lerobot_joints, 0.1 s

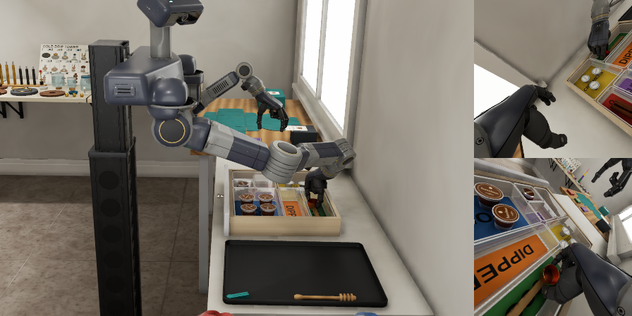R joints -4 72 -81 37 109 -71 -80, 521 102 817, 0 0 -100, -38 92 0, 28, tips 15 17 124, 15 77 125, 7 43 73, -10 41 64, -21 39 57. L joints 93 62 -58 106 77 -90 -15, 397 421 982, 0 0 -100, -97 26 0, 70, tips 15 -4 124, 24 -89 126, 6 -89 125, -10 -40 66, -21 -39 60. Torso joints 541. Base. Camera 211 -1525 1531, 3 94 -33, 100 -2 2
{"right_j1.pos": -4.0, "right_j2.pos": 72.0, "right_j3.pos": -80.7, "right_j4.pos": 37.4, "right_j5.pos": 108.8, "right_j6.pos": -71.4, "right_j7.pos": -80.4, "right_grip.pos": 29, "right_thumb_x.pos": 15.1, "right_thumb_y.pos": 16.9, "right_thumb_z.pos": 124.2, "right_index_x.pos": 15.2, "right_index_y.pos": 77.0, "right_index_z.pos": 125.4, "right_middle_x.pos": 6.5, "right_middle_y.pos": 43.1, "right_middle_z.pos": 73.1, "right_ring_x.pos": -9.9, "right_ring_y.pos": 40.8, "right_ring_z.pos": 63.6, "right_little_x.pos": -21.4, "right_little_y.pos": 39.2, "right_little_z.pos": 57.1, "left_j1.pos": 93.3, "left_j2.pos": 61.8, "left_j3.pos": -57.8, "left_j4.pos": 105.9, "left_j5.pos": 77.3, "left_j6.pos": -89.7, "left_j7.pos": -14.8, "left_grip.pos": 73, "left_thumb_x.pos": 15.0, "left_thumb_y.pos": -3.9, "left_thumb_z.pos": 124.5, "left_index_x.pos": 24.0, "left_index_y.pos": -89.3, "left_index_z.pos": 125.7, "left_middle_x.pos": 6.3, "left_middle_y.pos": -89.4, "left_middle_z.pos": 125.3, "left_ring_x.pos": -9.6, "left_ring_y.pos": -40.3, "left_ring_z.pos": 66.0, "left_little_x.pos": -21.4, "left_little_y.pos": -39.4, "left_little_z.pos": 59.5, "t1.pos": 540.6, "forward.pos": 0.0, "left.pos": 0.0, "turn_left.pos": 0.0}

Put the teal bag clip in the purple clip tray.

{"right_j1.pos": -3.8, "right_j2.pos": 72.2, "right_j3.pos": -80.6, "right_j4.pos": 37.7, "right_j5.pos": 108.7, "right_j6.pos": -71.7, "right_j7.pos": -80.1, "right_grip.pos": 30, "right_thumb_x.pos": 15.3, "right_thumb_y.pos": 17.0, "right_thumb_z.pos": 124.2, "right_index_x.pos": 15.3, "right_index_y.pos": 76.4, "right_index_z.pos": 125.4, "right_middle_x.pos": 6.5, "right_middle_y.pos": 43.1, "right_middle_z.pos": 73.3, "right_ring_x.pos": -9.9, "right_ring_y.pos": 40.9, "right_ring_z.pos": 64.9, "right_little_x.pos": -21.3, "right_little_y.pos": 39.1, "right_little_z.pos": 58.8, "left_j1.pos": 93.3, "left_j2.pos": 61.8, "left_j3.pos": -57.8, "left_j4.pos": 105.9, "left_j5.pos": 77.3, "left_j6.pos": -89.7, "left_j7.pos": -14.8, "left_grip.pos": 74, "left_thumb_x.pos": 15.1, "left_thumb_y.pos": -3.8, "left_thumb_z.pos": 124.4, "left_index_x.pos": 24.0, "left_index_y.pos": -89.5, "left_index_z.pos": 125.7, "left_middle_x.pos": 6.2, "left_middle_y.pos": -89.9, "left_middle_z.pos": 125.2, "left_ring_x.pos": -9.7, "left_ring_y.pos": -40.4, "left_ring_z.pos": 66.2, "left_little_x.pos": -21.2, "left_little_y.pos": -39.4, "left_little_z.pos": 59.5, "t1.pos": 540.6, "forward.pos": -0.2, "left.pos": 0.1, "turn_left.pos": 0.0}
